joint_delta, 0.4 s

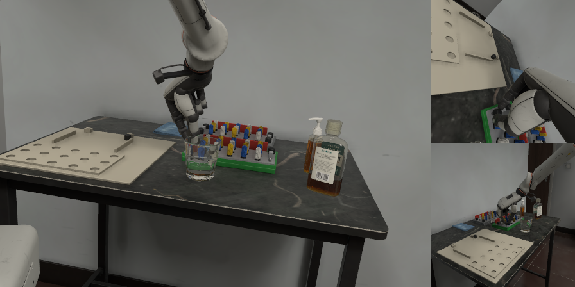R joints 38 37 89 42 33 -111, 677 -378 814, 10 -28 -95, 95 32 0, 5, tips 23 46 177, 23 81 178, 9 62 97, -14 58 87, -30 57 78. Torso joints 428. Base. Camera -288 -203 1078, 93 -24 -27, -22 -97 9

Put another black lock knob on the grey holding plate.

R500512493507496493495t501505499i501496499m500500500r500500500l500500500 B500500500
